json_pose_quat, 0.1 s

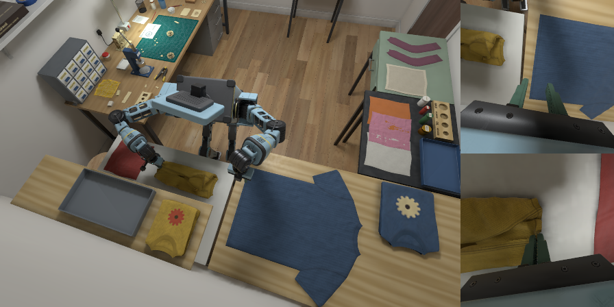R 456 -277 34, 0 1 -100, -15 -99 -1, 4. L 562 292 329, 0 0 -100, 20 98 0, 36. Base. Camera 948 386 1382, -43 -15 -89, -18 98 -7
{"right": {"position": [0.456, -0.277, 0.034], "rotation": [0.004, -0.997, 0.077, 0.001], "gripper": 0.004}, "left": {"position": [0.562, 0.292, 0.329], "rotation": [0.001, -0.103, -0.995, 0.000], "gripper": 0.036}, "base": [0.000, 0.000, 0.000]}

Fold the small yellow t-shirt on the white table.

{"right": {"position": [0.457, -0.274, 0.038], "rotation": [-0.009, -0.997, 0.077, 0.004], "gripper": 0.006}, "left": {"position": [0.562, 0.292, 0.330]}}
